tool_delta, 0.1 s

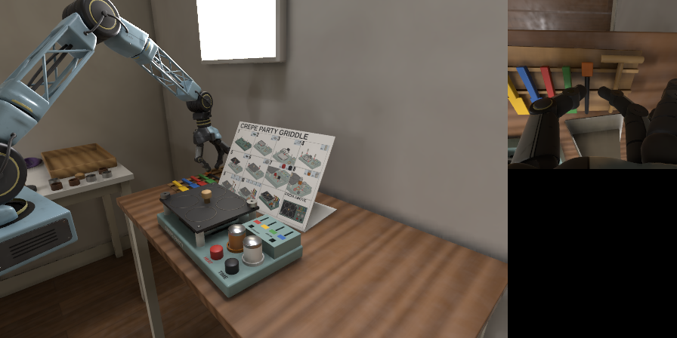R -196 422 1219, 11 99 -3, 80 -7 60, 19, tips 0 -22 176, 30 125 157, 0 20 178, -30 122 159. Base. Camera 484, -1 34 94, 100 3 0

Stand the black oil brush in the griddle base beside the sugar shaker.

R501497507500500499501t500500500i500500500m500500500r500504496 B500500500
